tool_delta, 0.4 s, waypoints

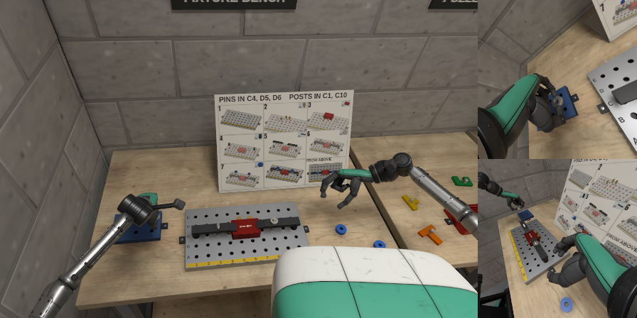R 319 732 557, -49 72 -49, -72 -1 70, 42, tips 15 18 124, 24 75 126, 6 75 125, -10 40 66, -21 39 60. L -227 792 511, 0 100 -1, 20 -1 -98, 10, tips 17 -29 106, 18 -64 108, 7 -45 64, -10 -42 57, -22 -41 52. Base. Camera 888, 3 71 70, 100 -4 0

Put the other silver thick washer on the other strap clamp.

R441463538501447499506t500497500i500503500m500504500r500501500l500500500 L590520500500499495490t500498499i501505498m500500500r500500500l500500500 B500500499
